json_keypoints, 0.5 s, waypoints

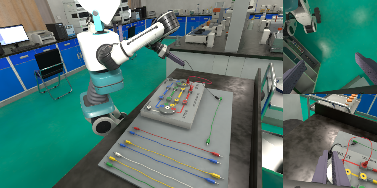R 519 -191 183, 66 -49 -57, -60 -80 0, 11. L 260 320 305, 0 0 -100, 0 100 0, 128. Base. Camera -91 -968 558, 31 79 -52, 91 -41 -8
{"right": {"points": [440.3, -131.7, 251.5, 528.3, -178.4, 182.9, 509.9, -203.0, 182.8]}, "left": {"points": [259.8, 319.8, 425.3, 259.7, 393.8, 305.3, 260.0, 245.8, 305.3]}, "base": [0.0, 0.0, 0.000]}

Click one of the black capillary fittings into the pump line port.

{"right": {"points": [379.9, -74.8, 192.0, 464.1, -126.0, 122.7, 452.0, -141.9, 122.7]}, "left": {"points": [259.8, 320.0, 425.4, 259.8, 393.9, 305.4, 260.0, 245.9, 305.5]}}
